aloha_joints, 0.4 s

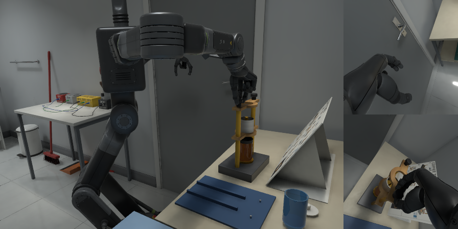R joints 103 77 -106 122 87 -49 5, 401 -265 308, 0 0 -100, 77 64 0, 20, tips 14 28 124, 24 63 126, 6 64 125, -10 40 61, -21 40 55. L joints -20 63 44 132 66 -89 26, 324 426 344, 0 0 -100, -100 -10 0, 70, tips 15 -4 124, 24 -89 126, 6 -90 126, -10 -40 66, -22 -39 59. Torso joints 380. Base. Camera 41 -1089 503, 12 96 -27, 99 -14 -5
[-0.354, 1.104, 0.774, 2.298, 1.150, -1.554, 0.449, 0.73, 0.015, -0.004, 0.124, 0.024, -0.089, 0.126, 0.006, -0.090, 0.126, -0.010, -0.040, 0.066, -0.022, -0.039, 0.059, 1.797, 1.347, -1.853, 2.124, 1.523, -0.853, 0.093, 0.21, 0.014, 0.028, 0.124, 0.024, 0.063, 0.126, 0.006, 0.064, 0.125, -0.010, 0.040, 0.061, -0.021, 0.040, 0.055, 0.380, 0.000, 0.000, 0.000]

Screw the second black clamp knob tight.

[-0.354, 1.104, 0.774, 2.297, 1.149, -1.554, 0.448, 0.73, 0.015, -0.004, 0.124, 0.024, -0.089, 0.126, 0.006, -0.090, 0.126, -0.010, -0.040, 0.065, -0.021, -0.039, 0.059, 1.766, 1.250, -1.819, 2.309, 0.974, -1.210, 1.215, 0.05, 0.018, 0.046, 0.119, 0.022, 0.052, 0.123, 0.005, 0.056, 0.122, -0.010, 0.041, 0.057, -0.021, 0.041, 0.052, 0.380, 0.000, 0.000, 0.000]
